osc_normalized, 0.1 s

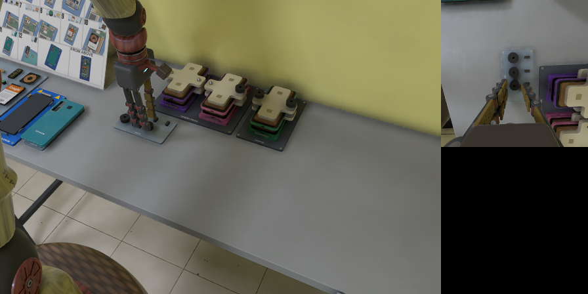R 537 248 50, 0 0 -100, 99 14 0, 34. Base. Camera 23 -338 744, 56 39 -73, 56 -83 -2

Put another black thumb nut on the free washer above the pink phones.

[-0.003, 0.005, -0.020, 0.000, 0.000, 0.000, 0.49, 0.000, 0.000, 0.000]
